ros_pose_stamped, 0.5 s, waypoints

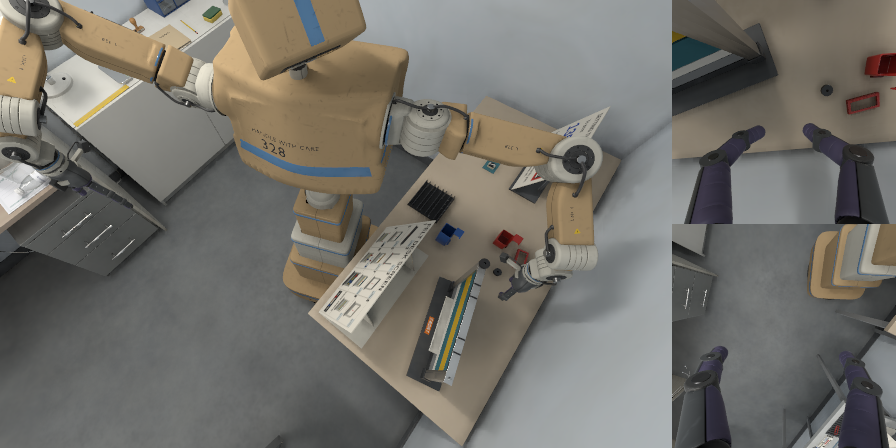R 317 -487 448, 0 0 -100, 0 100 0, 126, tips 0 -74 146, 0 74 147. L 170 648 178, 0 -1 -100, -90 43 0, 43, tips 0 30 146, 0 -30 147. Base. Camera 516 261 1149, -38 -17 -91, -29 96 -5
right_pose: {position: {x: 0.3165, y: -0.4872, z: 0.4479}, orientation: {x: 0.000, y: -1.000, z: 0.000, w: 0.001}}
right_gripper: {position: 0.1261}
right_thumb: {thumb_x: 0.0000, thumb_y: -0.0744, thumb_z: 0.1461}
right_index: {index_x: 0.0000, index_y: 0.0736, index_z: 0.1467}
left_pose: {position: {x: 0.1698, y: 0.6480, z: 0.1777}, orientation: {x: 0.532, y: -0.846, z: 0.003, w: 0.002}}
left_gripper: {position: 0.0434}
left_thumb: {thumb_x: 0.0000, thumb_y: 0.0303, thumb_z: 0.1464}
left_index: {index_x: 0.0000, index_y: -0.0298, index_z: 0.1466}
base: {forward: 0.0000, left: 0.0000, turn_left: 0.000}

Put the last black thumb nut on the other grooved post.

right_pose: {position: {x: 0.3164, y: -0.4872, z: 0.4476}, orientation: {x: 0.000, y: -1.000, z: -0.001, w: 0.001}}
left_pose: {position: {x: 0.1064, y: 0.6665, z: 0.1163}, orientation: {x: 0.760, y: -0.650, z: 0.002, w: 0.000}}
left_gripper: {position: 0.0437}
left_thumb: {thumb_x: 0.0000, thumb_y: 0.0305, thumb_z: 0.1464}
left_index: {index_x: 0.0000, index_y: -0.0301, index_z: 0.1471}
